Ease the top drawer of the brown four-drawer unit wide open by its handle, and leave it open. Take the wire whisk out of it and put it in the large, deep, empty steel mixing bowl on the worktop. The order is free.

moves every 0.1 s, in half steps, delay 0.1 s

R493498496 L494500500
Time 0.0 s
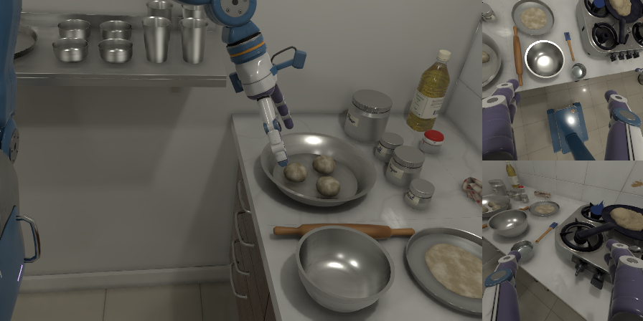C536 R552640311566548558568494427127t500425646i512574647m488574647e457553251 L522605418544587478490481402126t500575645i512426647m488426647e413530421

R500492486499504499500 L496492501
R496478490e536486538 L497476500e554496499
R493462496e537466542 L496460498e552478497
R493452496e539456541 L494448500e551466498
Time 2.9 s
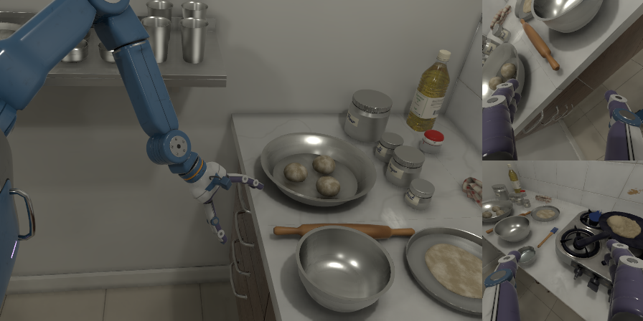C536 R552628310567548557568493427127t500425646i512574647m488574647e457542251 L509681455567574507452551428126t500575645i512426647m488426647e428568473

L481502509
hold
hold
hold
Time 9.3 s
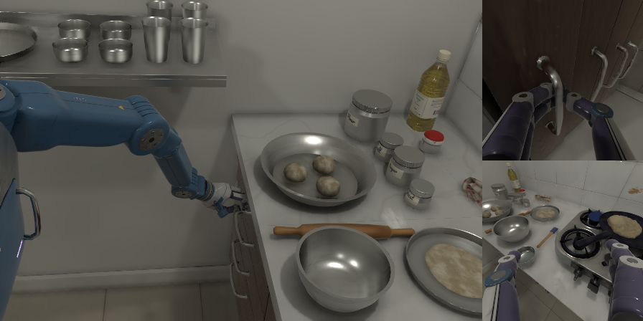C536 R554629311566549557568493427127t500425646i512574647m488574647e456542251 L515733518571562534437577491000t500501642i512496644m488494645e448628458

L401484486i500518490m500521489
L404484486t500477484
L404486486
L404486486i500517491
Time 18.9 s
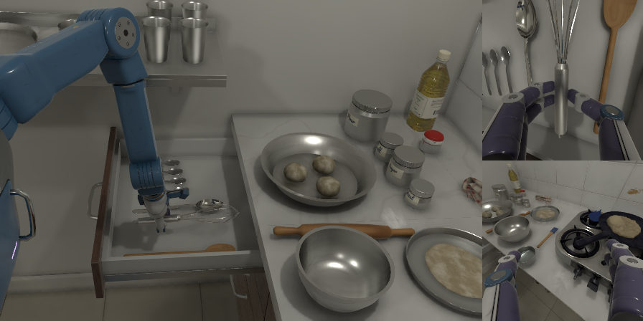C536 R552628310566548557568493427127t500425646i512574647m488574647e456542251 L462720486510593534515533407014t500514643i512482646m488483646e431587477

L490496501
L493488496500502503500
L495476486501508507500
L499456473504516510500
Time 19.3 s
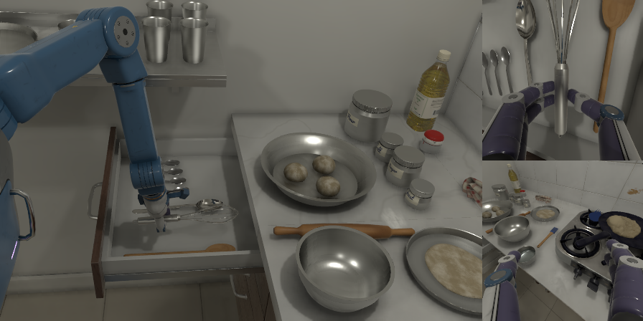C536 R552628310566548557568493427127t500425646i512574647m488574647e457542251 L462719485509594534513533406014t500514643i512482646m488483646e431587477

L502436459505524514500
L505418451505528517500
L506408448505532520500
L511404451504532518500
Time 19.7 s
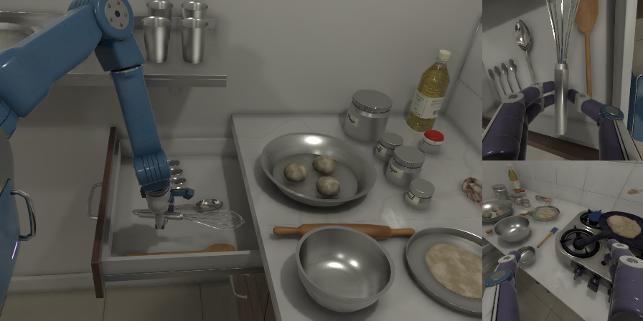C536 R552628310567548557568493427127t500425646i512574647m488574647e457542251 L465703475505593536490536407014t500514643i512482646m488483646e427577477

L517402457502532517500
L525400465502534517500
L530400471502534514500
L539402477503532511500
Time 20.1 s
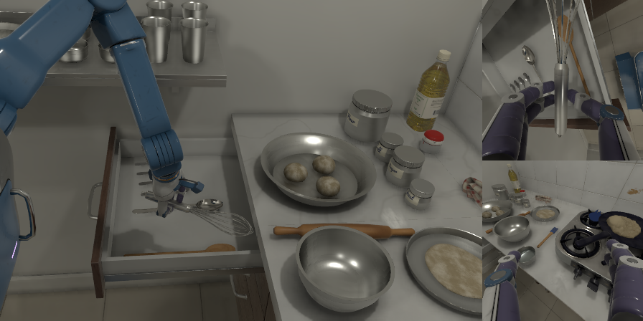C536 R552628310567548557568493427127t500425646i512574647m488574647e457542251 L471686467504593537467536413014t500514643i512482646m488483646e427566473

L547402480501530510500
L557408484500530508500
L567418489501530507500
L578428492503528506500
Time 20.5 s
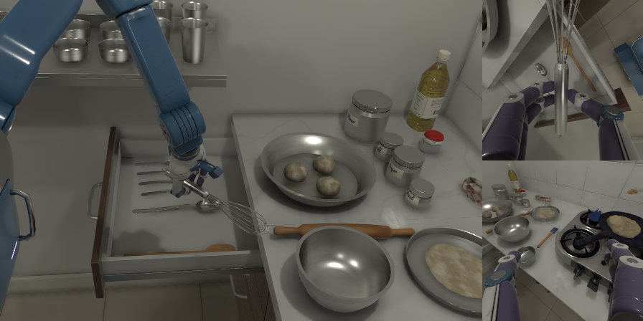C536 R552628310567548557568493427127t500425646i512574647m488574647e457542251 L483667462506593536446534423014t500514643i512482646m488483646e430548460

L588438494504526504500
L595450492504526504500
L598460490506526506500
L602468488506526506500
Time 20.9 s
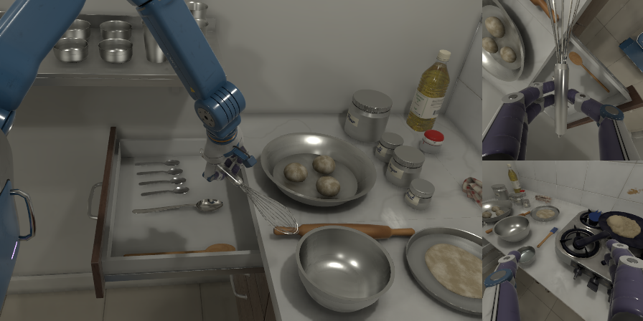C536 R552628310567548557568493427127t500425646i512574647m488574647e457542251 L503655460509592538431534436014t500514643i512482646m488483646e440538440

L602476486506526506500
L606482484507526507500
L604488481508526509500
L602490480508526509500
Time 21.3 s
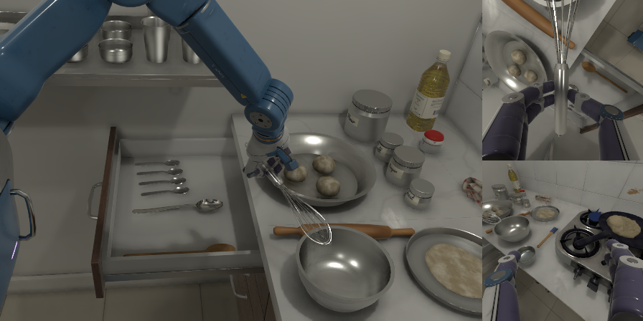C536 R552628310567548557568493427127t500425646i512574647m488574647e456542251 L529650457511590542417532453014t500514643i512482646m488483646e456543422

L597492480508524509500
L581494484507520507500
L557496487504516504500
L530496494503510503500t500473484i500522491
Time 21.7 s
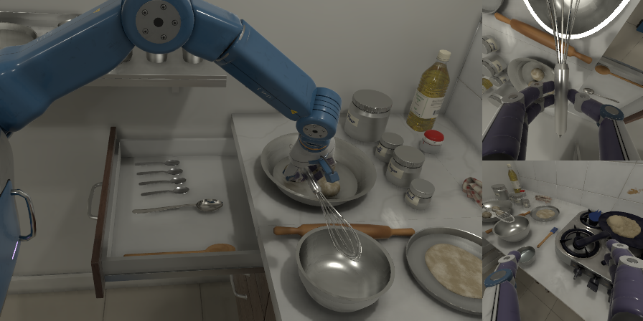C536 R553629310566548557568493427127t500425646i512574647m488574647e456542251 L547649453512589544410528467014t500514643i512482646m488483646e465555416

hold
hold
L493498501500500497500
hold
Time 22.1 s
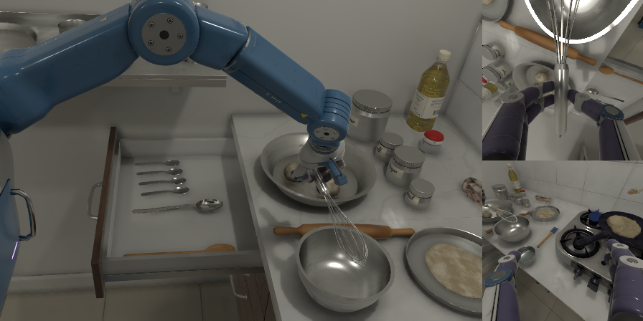C536 R552628310567548557568493427127t500425646i512574647m488574647e456542251 L549649453512589544409528469014t500514643i512482646m488483646e466556415

hold
L496514496
L497534491
L500558486
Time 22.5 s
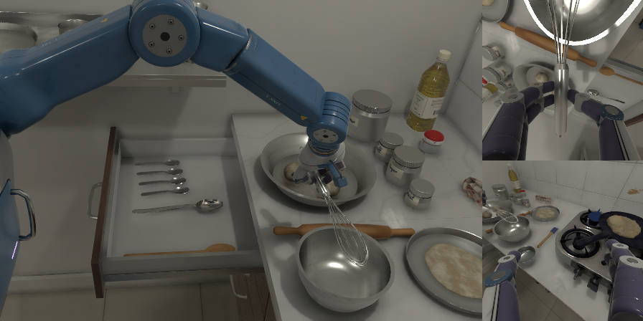C536 R552628310566548557568493427127t500425646i512574647m488574647e457542251 L549651452512589544409528469014t500514643i512482646m488483646e467557415

L505568482
L502570482
L499560484
L495544489
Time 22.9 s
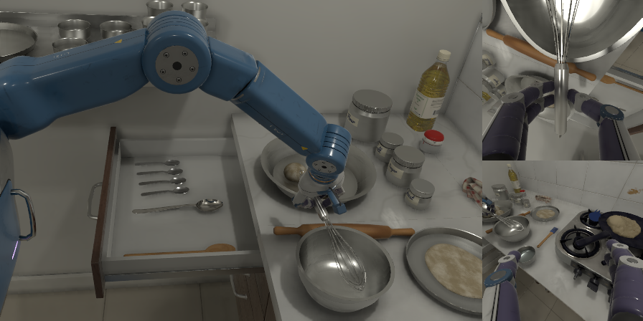C536 R553629310566549557568493427127t500425646i512574647m488574647e456542251 L551665449512589544409527469014t500514643i512482646m488483646e471566413

L493534490500500500500t500479489i500517494m500517494
L490528493t500492497i500506498m500506498
L489528494t500501500i500499500m500499500
L489518497t500503500i500497500m500497500
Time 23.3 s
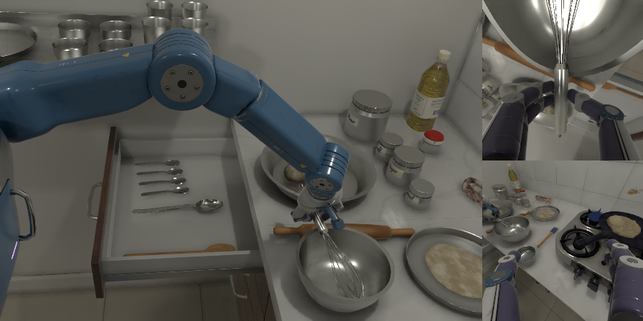C536 R552628310566548557568493427127t500425646i512574647m488574647e456542251 L552674447512589544409528469017t500515643i512481647m488482646e474573412

Lt500503500i500497500m500497500
hold
hold
Lt500503501m500498500
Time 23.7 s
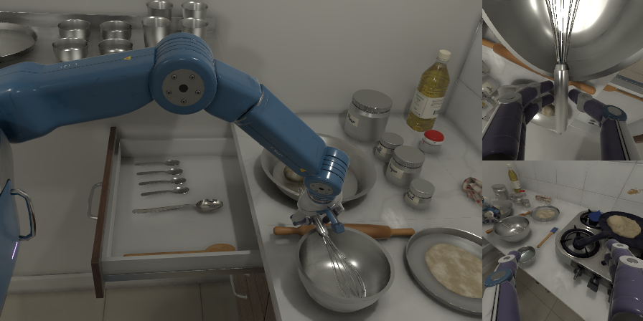C536 R552628310566548557568493427127t500425646i512574647m488574647e456542251 L552674447512589544409528469022t500518643i512478647m488479647e474574412

Lt500504501
L486500500t500505502i500499500
L486498500m500499500
Lt500503501
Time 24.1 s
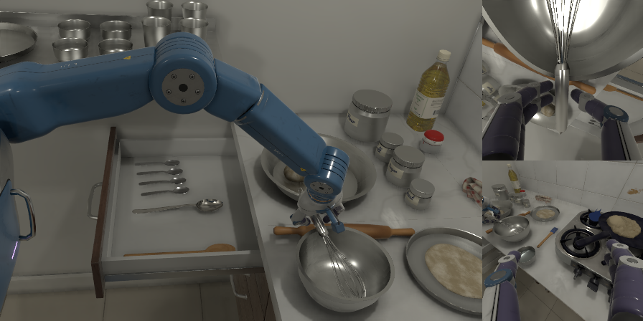C536 R552628310566548557568493427127t500425646i512574647m488574647e456542251 L552674447513589544409528469028t500522645i512477647m488478647e474573412

hold
hold
L483484491t500509500i500492500m500492500
L483460485
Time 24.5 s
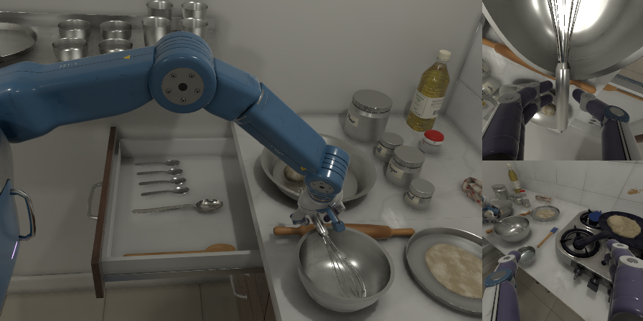C536 R552628310566548557568493427127t500425646i512574647m488574647e456542251 L552672447513589544409528469033t500526645i512476647m488476647e474572412

L478430491
L466414505501500501500
L460408527
L459416541
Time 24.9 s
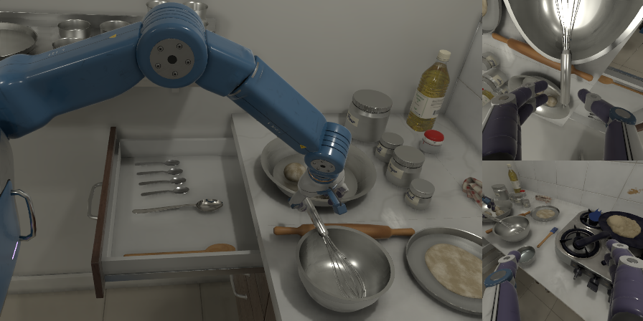C536 R552628310566548557568493427127t500425646i512574647m488574647e457542251 L548656447513589544409529470046t500532645i512469647m488470647e468558412

L468434542
L478454529
L487476515
hold
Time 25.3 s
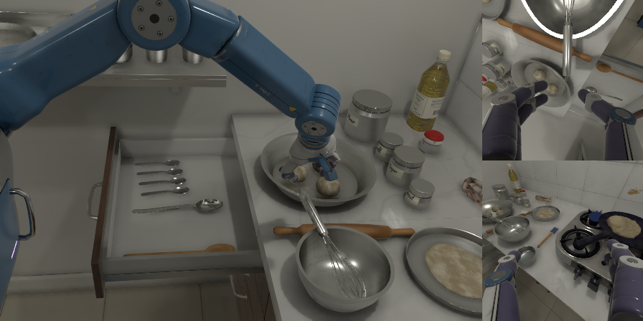C536 R552628310566548557568493427127t500425646i512574647m488574647e457542251 L544646453513589544409528470046t500532645i512469647m488469647e463551416

hold
hold
hold
hold
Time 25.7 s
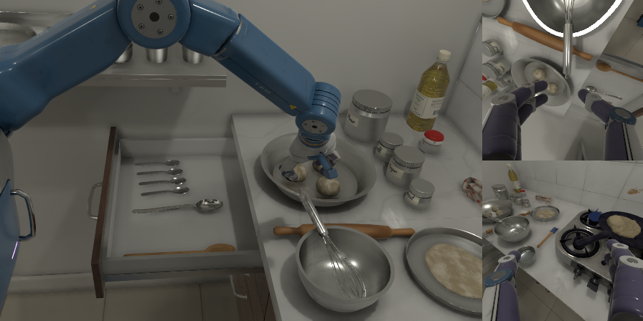C536 R552628310566548557568493427127t500425646i512574647m488574647e457542251 L544646453512589544409528470046t500532645i512469647m488469647e463551416

L494496500
hold
hold
hold
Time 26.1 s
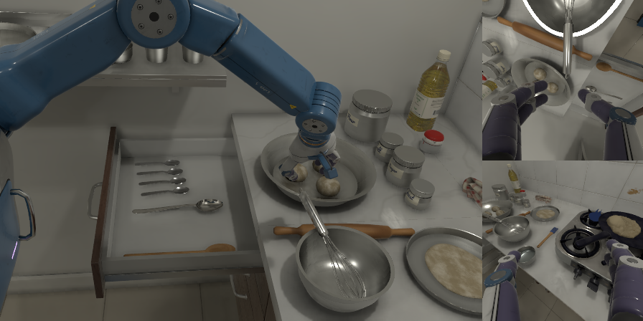C536 R552628310566548557568493427127t500425646i512574647m488574647e457542251 L544646453512589544409528470046t500532645i512469647m488469647e463551416

hold
hold
hold
hold
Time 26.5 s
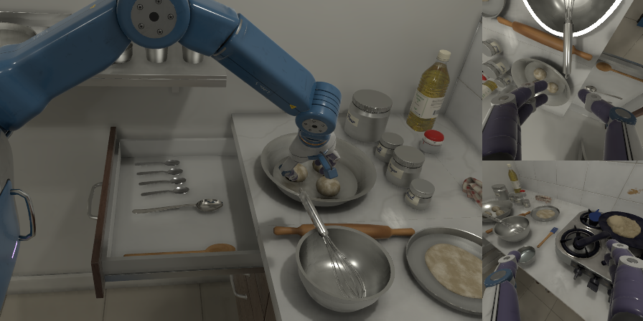C536 R552628310566548557568493427127t500425646i512574647m488574647e456542251 L544646453512589544409528470046t500532645i512469647m488469647e463551416

hold
hold
hold
hold
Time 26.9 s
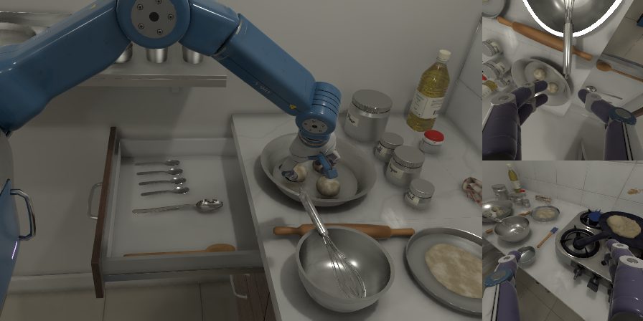C536 R552628310566548557568493427127t500425646i512574647m488574647e456542251 L544646453512589544409528470046t500532645i512469647m488469647e463551416

done
